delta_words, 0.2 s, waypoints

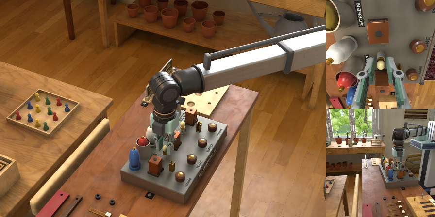R -6 1106 1107, 0 100 0, 88 0 -47, 24. Base. Camera 1204, -1 65 76, 100 1 0

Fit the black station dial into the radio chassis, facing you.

R up 16 B500500500
